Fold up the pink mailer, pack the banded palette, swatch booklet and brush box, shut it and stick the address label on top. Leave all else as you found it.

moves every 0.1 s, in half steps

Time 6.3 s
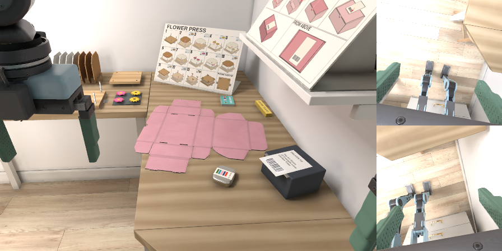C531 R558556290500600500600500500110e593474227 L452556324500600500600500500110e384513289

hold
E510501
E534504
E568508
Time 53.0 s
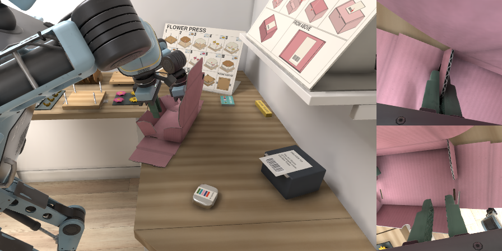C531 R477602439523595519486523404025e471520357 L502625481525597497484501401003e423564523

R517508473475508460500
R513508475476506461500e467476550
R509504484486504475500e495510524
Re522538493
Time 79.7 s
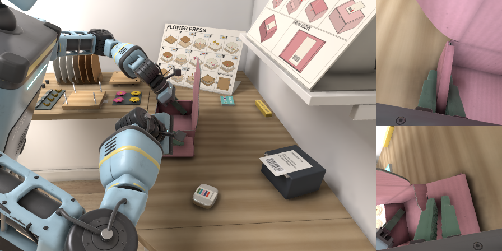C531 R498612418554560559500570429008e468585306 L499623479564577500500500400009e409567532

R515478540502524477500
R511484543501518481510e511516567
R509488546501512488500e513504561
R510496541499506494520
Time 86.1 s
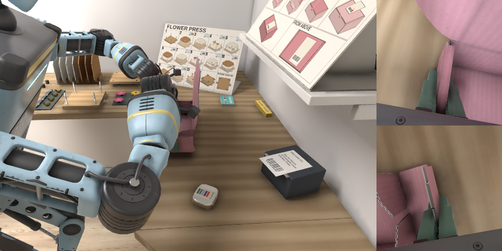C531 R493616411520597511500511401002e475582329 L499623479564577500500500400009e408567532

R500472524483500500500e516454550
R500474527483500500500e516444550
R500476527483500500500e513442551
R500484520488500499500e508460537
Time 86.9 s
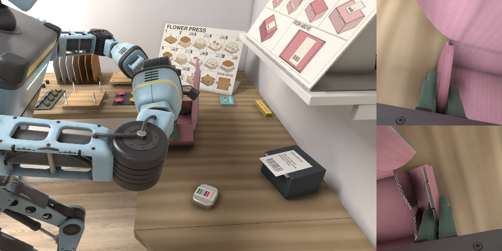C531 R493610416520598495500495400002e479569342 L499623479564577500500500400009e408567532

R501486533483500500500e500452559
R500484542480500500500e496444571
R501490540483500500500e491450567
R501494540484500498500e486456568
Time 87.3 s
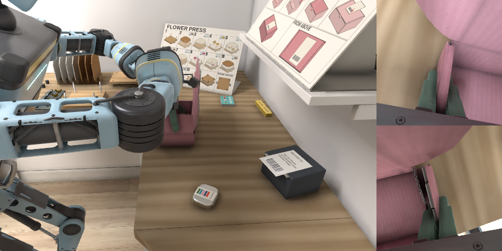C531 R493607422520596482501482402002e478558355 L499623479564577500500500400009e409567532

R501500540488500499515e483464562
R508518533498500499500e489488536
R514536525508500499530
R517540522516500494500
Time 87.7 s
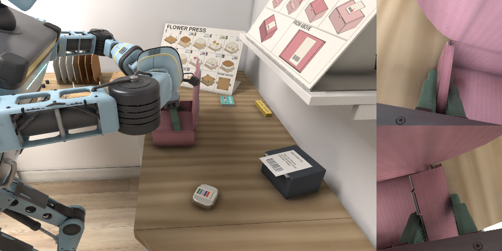C531 R494609429521596480500480402038e475554363 L499623479564577500500500400009e409567532

R515534523520500492523
R516534526525498489500
R512508528529498484523
R509498526531500480500
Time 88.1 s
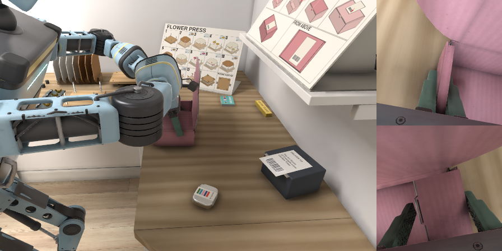C531 R496613435530595498500498400075e477558359 L499623479564577500500500400009e408567532

R509494521534502480515
R511488515539502479500
R512482511545504478507e512510435
R511480508548506478500
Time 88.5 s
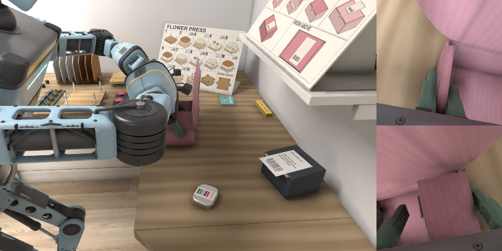C531 R498610437545586524499528404094e479560348 L499623479564577500500500400009e409567532

R509480504548508478500
R508482499549510479500
R509482491551512480500
R508482489551514480500e490550441
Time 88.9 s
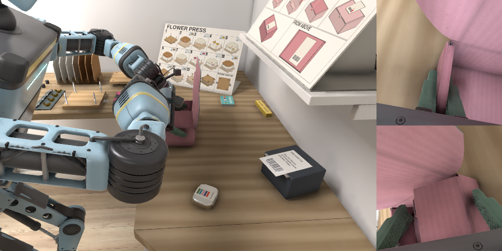C531 R500606436560564548499561421094e479568335 L499623480564577501501500400009e409567532

R508482489547514482497
R506488495531508488500
hold
R505500503
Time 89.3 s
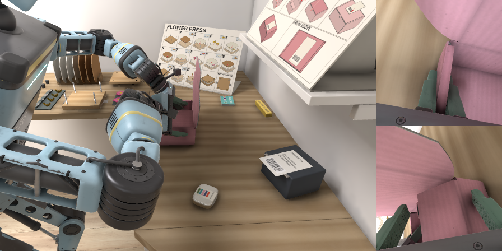C531 R500603434567550555500574433091e477575328 L499623480564577501501500400009e408567532

hold
hold
hold
R503502495510500500480
R505504486520500500465
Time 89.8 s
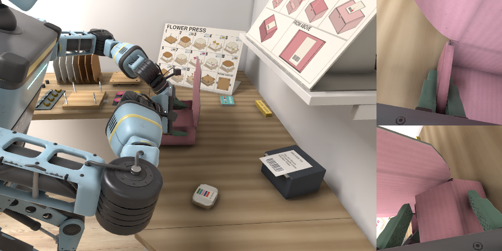C531 R500604433567548557499577436075e476577326 L499623480564577500501499400009e408567532

R504512488510500500500
R502524497493498500489e500500500
R500538507476498500500e509484529
R502546511461500499497e513476551
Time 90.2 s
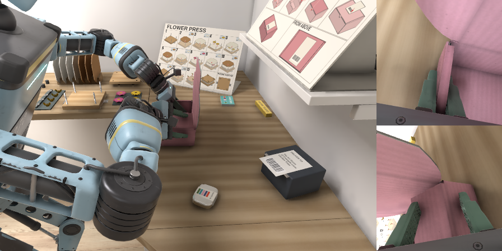C531 R500609431567552553500572430057e476578324 L499623480564577501501501400009e409567532

R502542514446500501500e517464573
R505534513437498502493e513454588
R504528512435498505500e508452589
R501526508435496508494e501458589
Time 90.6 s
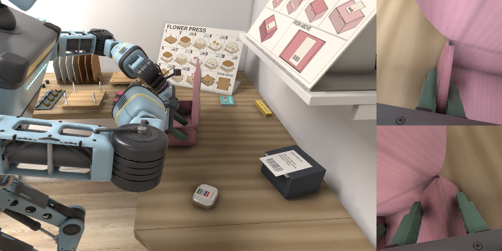C531 R501615432566571525499534406045e479568341 L499623480564577502502501400009e409567532

R500526503436496511500e494466584
R500524500437496512495e488472582
R503520492437498512500e483478579
R502514487441500510481e481482572
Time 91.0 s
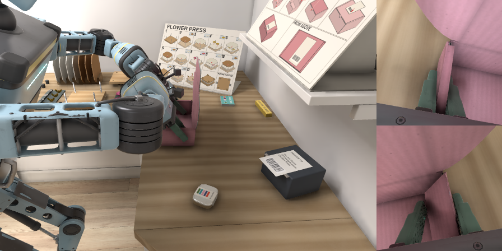C531 R501619431560579491500489401036e477562358 L499623480564577501501501400009e409567532

R499506484459500505500
R495504489476500503490
R495504489486502502490
R497504490494502501490
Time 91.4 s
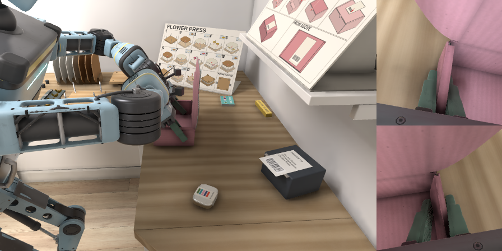C531 R500619428559579482501477403020e475561363 L499623480564577500500501400009e409567532

R498504496509502501490
R500502500522502501490
R500502503527502500492
R502502504526504499493
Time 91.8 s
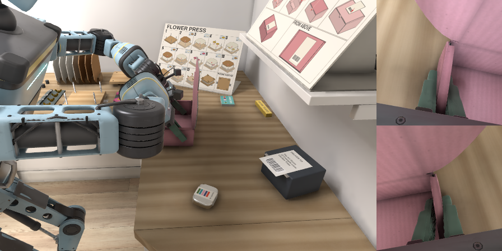C531 R499619428559580498501496400010e477562355 L499623480564577500499501400009e408567532

R502502504514502498494
R502502504501502498495
hold
hold
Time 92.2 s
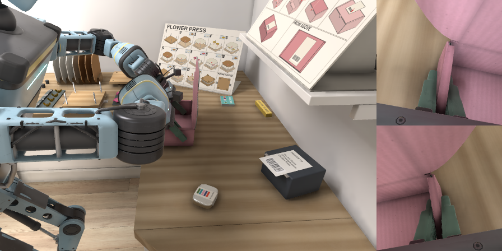C531 R499619429560580500500500400008e478564353 L499623480564577500499501400009e408567532

hold
R500502503500500500500
R500504503500500497508 L503516502499498492508
R500516503500500490500
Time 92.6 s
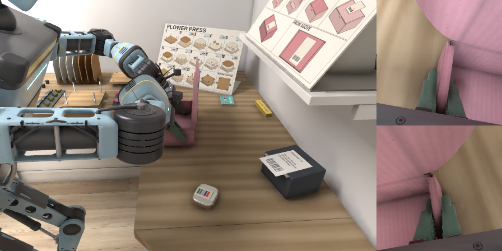C531 R499619429561579501500500400009e478564353 L499623480564577500499501400009e408567532

R500528503499500484508e495508514
R500538503498500489500
R500538503 L503518502
R500544503 L503528502
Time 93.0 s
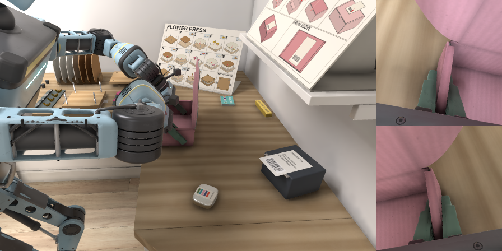C531 R499622429565576500500500400009e477565354 L499623480565576500500500400009e408567532

R503548502 L502538504
R503544502499498494508 L502540504
hold
hold
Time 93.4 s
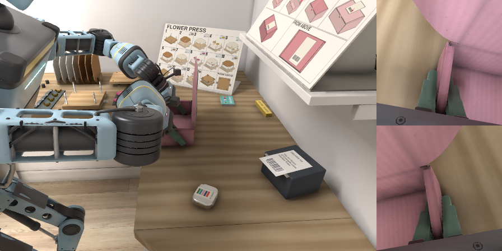C531 R499623429564577500500501400010e477566354 L499623480564576500500500400009e409567532

hold
R504520501497498493500 L502522504498500496500
R506506499498498496500 L504508501500500497500
R513502495 L511506495
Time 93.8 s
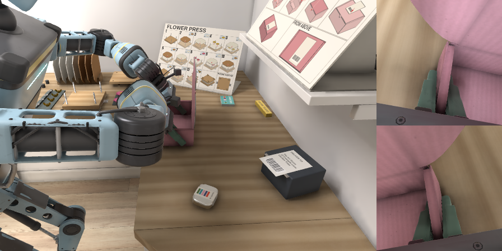C531 R499623428563578500500500400010e477566353 L499623480564577500499500400010e408567532

R522500486 L521504488
R535504476499500494500e505490479 L533506477498500496508
R542504469e507488473 L541506470
R547506465e507492466 L544508465
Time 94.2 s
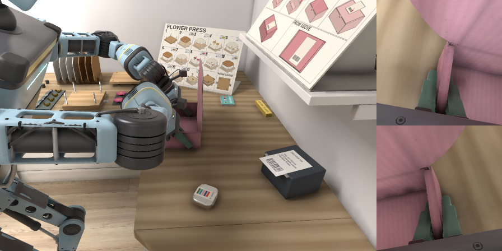C531 R506622423564577500500500400009e479564349 L506622475564577500499500400010e414568529

R544506465 L543508467
R537506472 L537506472
R527506480 L526506481
R517506490 L514506490
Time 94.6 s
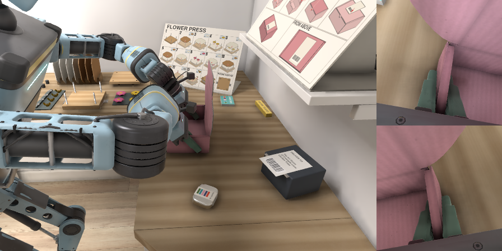C531 R512622418564577500500500400009e479563343 L512622470564577500499500400010e421570523

L508506496
hold
R504506498
R504504498500500497511 L503506500500498497511
R504502501499500494500 L503502502499498494500
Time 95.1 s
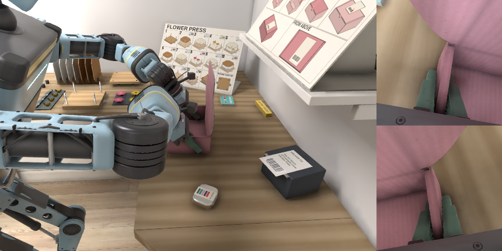C531 R512622418564577501500501400018e480563342 L512622469564577500499500400019e422570523

R499494504497500493516 L497494505500500493515e489498509
R478472504499500494500 L474472506e479484519
R453446504501500496503 L449444506500498497503e467472528
R438428500500500497500 L437426506498496499500e462464532
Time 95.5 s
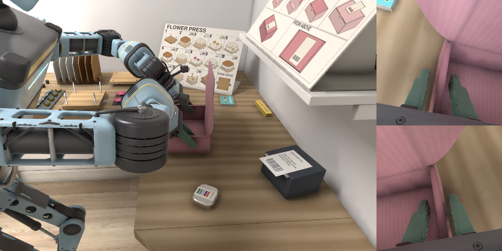C531 R506614419567575501500501400029e480560343 L505614470566575500500500400030e418566527

R436430496497496500500 L436432511497490500500
R451452475491474509500e505462459 L453458538493468507500
R468476452484450518500e504462412 L472484566485446514500
R475496435481434523500e498472383 L480500584480428518500
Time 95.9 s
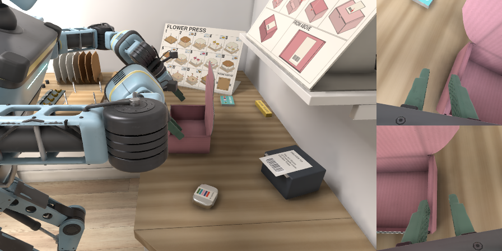C531 R496605413559580510525494403029e480552335 L496606480560579512528493404030e412561531

R472504429481426526500e487478373 L475504593477418518500
R469506424480422528500 L469506598477414518500
R466508420477420528500 L469504598479412519500
R468508421477422528500e467478405 L471506592479416519500
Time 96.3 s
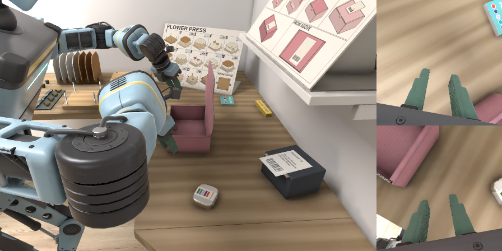C531 R489606396531592524575491435029e476549308 L490607501534589529581488442030e410561532

R470508422480426528500e467480422 L473506586479420519500
R469506419483434524500e465490428 L470506587479418519500e499494502
R470506415486446520500e464500433 L470504587479416519500e500496500
R480504439491466513500 L472500591482428514500e492494504
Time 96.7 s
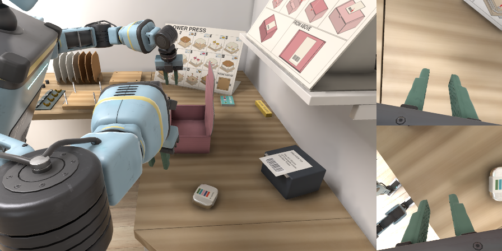C531 R483607379506598521597500474029e469546292 L484608520504597525600496501030e409560533

R491504474495486507500 L472506591486448512500e481496509
L482502566493470507500
L492502529
hold
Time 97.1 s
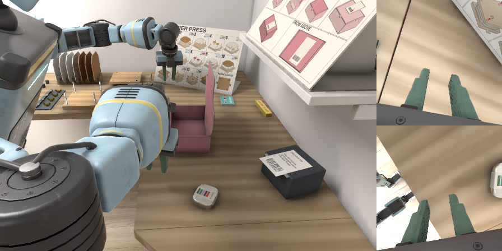C531 R482607378504598520597501477029e467546290 L481608531495598520598501520030e407560534

hold
hold
hold
R498500499
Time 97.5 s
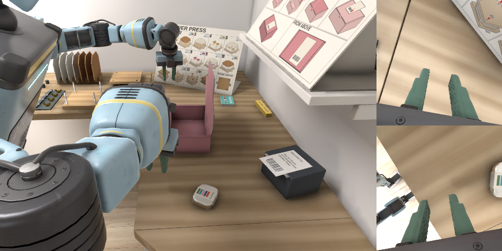C531 R482607377504598520597501477029e467546290 L481608531495598521598501519030e407560534

R495500497 L498498499
L497498500
hold
hold
hold
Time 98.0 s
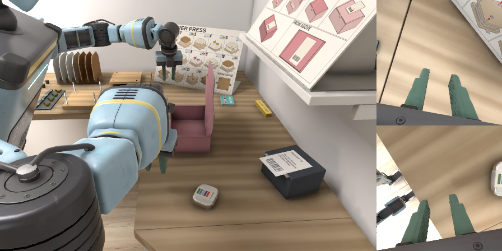C531 R482607377504598520597501477029e467546290 L480608531495598521598501519030e407559534

B504501496
B514504486
B529509473
B543513461
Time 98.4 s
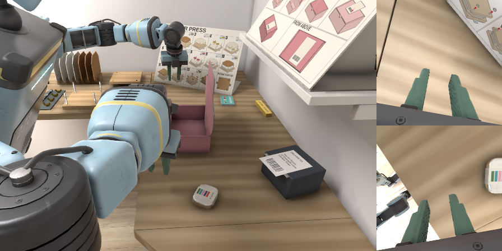C531 R485607375505598520596500473029e468546289 L490607529497598521599500515030e418559535

B552515453
B555515450
B551514453
B542512461
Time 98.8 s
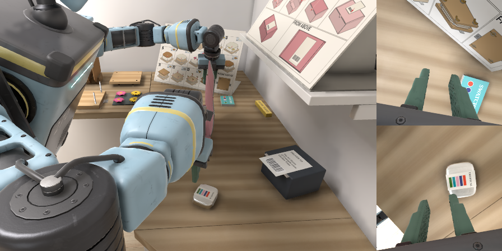C531 R504608369508598519591501460029e473546286 L531608520499598521600501501030e459559537

B529508473
B514504487
hold
hold
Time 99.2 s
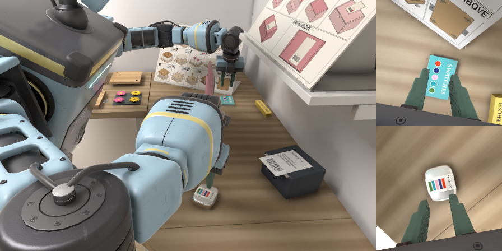C531 R510608366508598519589501455029e475546284 L544608515500598521600501496030e474559536

hold
hold
hold
hold
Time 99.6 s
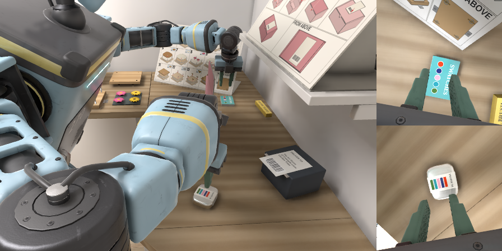C531 R510607366509598519589501455029e475546284 L544608516500598521600501496030e473559536

hold
R503510503500500500519 L504512495500500500520
R509518506500500500538 L509524489500500500540
R509522506 L510528485
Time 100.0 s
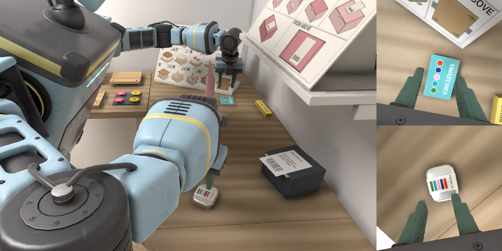C531 R510609366508598519589501455043e476547285 L544610514500598521600501496052e474560535

R510522506500500500537 L510528485500500500530
R511530509 L513534484
R513534510 L514540482
R510522506 L510528487
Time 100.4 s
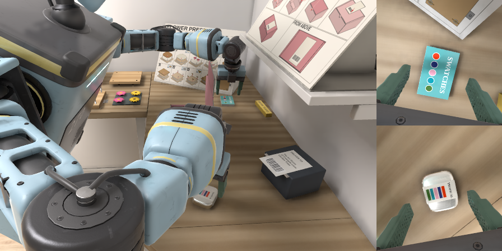C531 R513615368508598518589501455080e478550287 L547618511500598521600501496082e477564532

L504510495
hold
hold
hold
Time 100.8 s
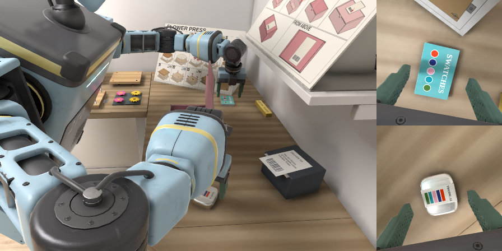C531 R513616368508598519589501455080e479551288 L547619510500598521600501496082e477564531

R500500500
R498500499 L498500499
hold
hold
hold
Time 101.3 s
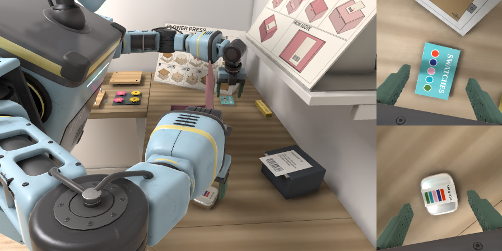C531 R513616368508598519589501455080e478551287 L547619510500598521600501496082e477564531

R503516503501500498500 L497512501
R504532506 L494524504501502498500
R504540506 L496530505
R504534506500500500497 L498528504498500499497
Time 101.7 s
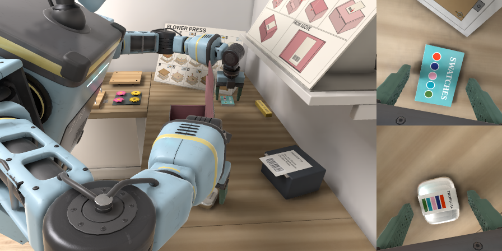C531 R514623369509598519589500455078e479554288 L546624511501598521600500495082e476566532

R503520503 L498518504
R501508503500500500497 L501506503500500500497
hold
R500500500500500500497 L500498500500500500497
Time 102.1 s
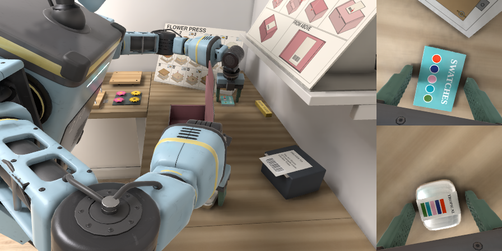C531 R514625370509598519589500455071e480555289 L547625511501598521600500495073e476567532

hold
R500498500500500500497 L500500500500500500497
Re500494500
R500500500501500498497 L500500500500500500497
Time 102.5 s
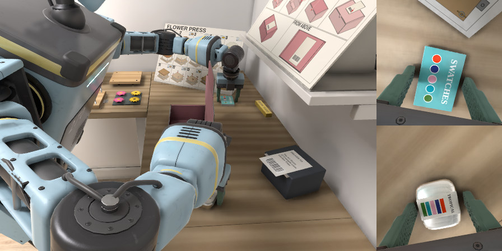C531 R514624370509598519589500455068e480555289 L546625511501598521600500495070e476567532

hold
R498502499500500500497 L500502500500500500497
L500500500
R500500500500500500497 L500500500500500500497
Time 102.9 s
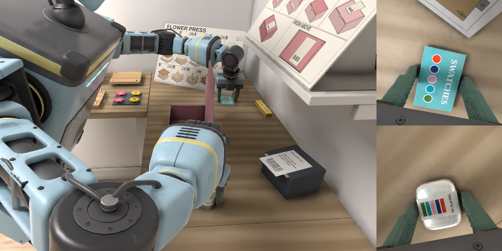C531 R514624370510598519589500455059e480555289 L546625511501598521600500495061e476567532

hold
R500500500500500500497 L500500500500500500497
hold
R500500500500500500497 L500500500500500500497
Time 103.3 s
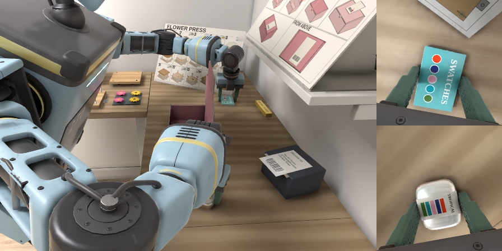C531 R514624370510598519589500455054e480555289 L546625511501598521600500495056e476567532

hold
R500500500500500500497 L500500500500500500497
hold
R500500500500500500497 L500500500500500500497
R500500500500500500497 L500500500500500500497
L500500500500500500497
R500500500500500500497
L500500500500500500497
R500496500
R500476506500504500500
R495454517500510500500
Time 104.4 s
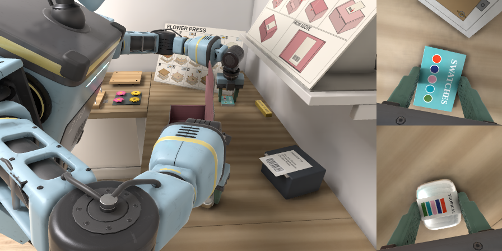C531 R514623370510598519589500454054e480554289 L547625511501598521600500495055e476567532

R483448547500526500500e526470532
R472454573498544499500e544470557
R468458589498552499500e554472580 L500500500
R469458591500554500500e552472586
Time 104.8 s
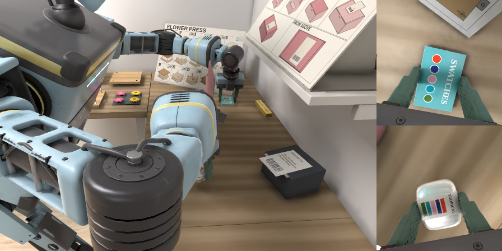C531 R509612384515598515573499432054e488548300 L546625511501598521600500495055e476567532

R473460588502554501500e547474592
R474466585502552501500e540478598
R481470583500550500500e534478598
R488476582500546500500e527484599
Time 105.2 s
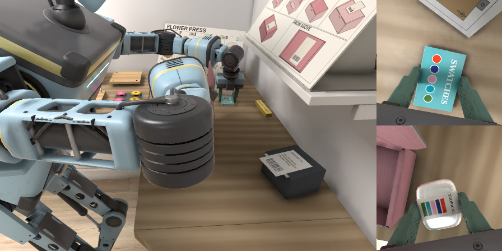C531 R503605403519598509542500409054e497542321 L547625511501598521600500495055e476567532

R498488579500544500500e519490601
R507494578500542500500e514496594
R511498578502540501500e507500594
R513504574502536501500e503504583
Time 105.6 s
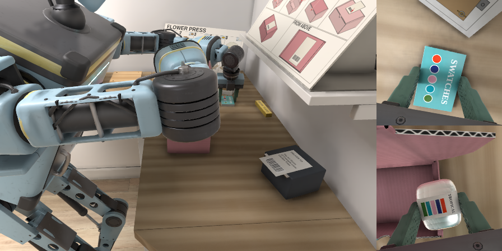C531 R504603420520598502511500401054e500541342 L546625511501598521600500495055e476567532

R514506571501524498500e498502579
R513512564501512498500
R511530543
R506554522
